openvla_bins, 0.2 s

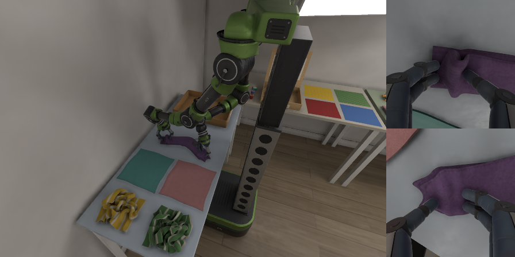R 69 156 1238, 0 75 66, -56 -55 62, 38, tips 0 -28 145, 12 26 147, -12 26 147. L -202 66 1342, 0 75 66, 100 -2 3, 37, tips 0 29 145, 12 -25 147, -12 -25 146. Base. Camera 1760, 0 -75 -66

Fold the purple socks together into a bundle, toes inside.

129 122 121 128 128 128 101 128 128 128 128 129 128 128 129 128 127 121 121 128 127 131 100 128 128 128 128 128 128 128 128 128 128 128 128
